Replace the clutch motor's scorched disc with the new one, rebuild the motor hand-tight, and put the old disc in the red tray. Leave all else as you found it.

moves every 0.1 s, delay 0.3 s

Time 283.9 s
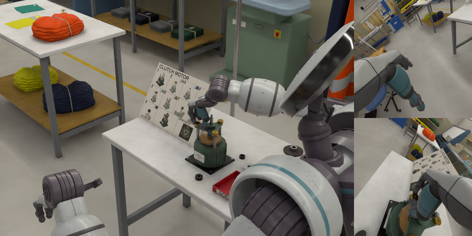C530 R523748667501600500449500586008t524536632i526576635m509555591e646704609 L412730492500600500569500427119t521513652i530370654m506370654e472749398

R500499499500539500500t503521490i504478487m500500496
R500499498500540499500t504523488i503476485m500500496
R501499498500539499500t505524488i502475484m500500496
R503499498500531498500m500500496e467504498
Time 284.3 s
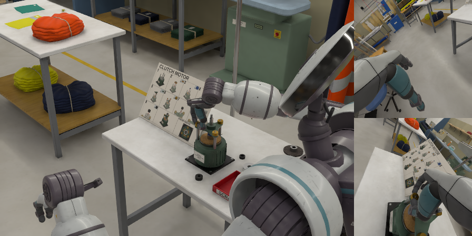C530 R523748666499600500481500598007t523538633i529576636m509555586e641706609 L412730492500600500569499427119t521513652i530370654m506370654e472749398

R504499498500517498500m500500497
Rt506523488m500501497
hold
hold
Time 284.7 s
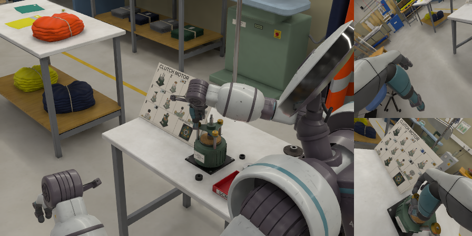C530 R521748666500600500528500596005t522539632i529575636m509555581e626709609 L411730492500600499569499427119t521513652i530370654m506370654e472749398

R505499497500516500500
R504498497500531500500
R503498496500533500500e466501497
R502498495500528499500e476480505
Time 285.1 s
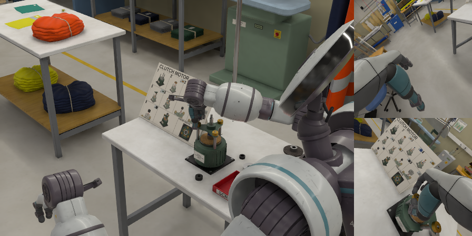C530 R521748666500600500531500595006t523539633i529575636m509556578e624709609 L411730492500600500569499427119t521513652i530370654m506370654e472749398

R503498494500526499500e484457513
R504498493500528499500t503523487i504474484e482444515
R505497493500532499500e478444511
R505496492500527499500e481458506
